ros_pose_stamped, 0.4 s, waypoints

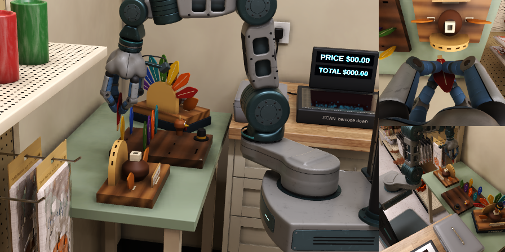R 531 -177 220, 16 -11 -98, 84 54 7, 5, tips 0 -13 157, 13 0 156, 0 12 156, -11 0 157. Camera 461 1396 721, -7 -94 -33, -100 6 4
pose: {position: {x: 0.5309, y: -0.1773, z: 0.2196}, orientation: {x: 0.480, y: 0.872, z: -0.010, w: 0.095}}
gripper: {position: 0.0054}
thumb: {thumb_x: 0.0000, thumb_y: -0.0125, thumb_z: 0.1567}
index: {index_x: 0.0125, index_y: 0.0000, index_z: 0.1559}
middle: {middle_x: 0.0000, middle_y: 0.0119, middle_z: 0.1560}
ring: {ring_x: -0.0114, ring_y: 0.0000, ring_z: 0.1570}

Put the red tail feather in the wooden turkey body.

pose: {position: {x: 0.5466, y: -0.1121, z: 0.1996}, orientation: {x: 0.477, y: 0.870, z: -0.106, w: 0.064}}
gripper: {position: 0.0000}
thumb: {thumb_x: 0.0000, thumb_y: 0.0003, thumb_z: 0.1494}
index: {index_x: -0.0055, index_y: -0.0010, index_z: 0.1449}
middle: {middle_x: -0.0010, middle_y: -0.0061, middle_z: 0.1450}
ring: {ring_x: 0.0096, ring_y: -0.0010, ring_z: 0.1440}
